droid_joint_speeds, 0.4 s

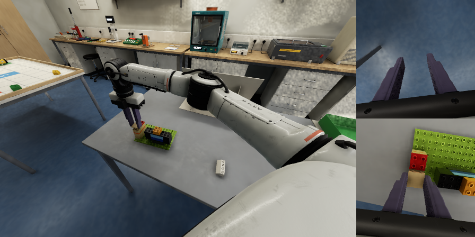R joints 89 5 -83 45 -96 94 87, 601 -68 98, 0 0 -100, -73 -68 0, 31. L joints 116 76 -115 93 -84 90 38, 432 473 122, 0 0 -100, -38 93 0, 45. Torso joints 298. Base. Head -30 41. Camera 143 -42 495, 65 -37 -66, -50 -87 0

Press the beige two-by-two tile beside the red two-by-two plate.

[-0.05, 0.00, -0.02, 0.00, -0.02, -0.05, 0.00, 1.00, 0.00, 0.00, 0.00, 0.00, 0.00, 0.00, 0.00, 0.65, 0.000, 0.000, 0.000, 0.000, 0.00, 0.00]
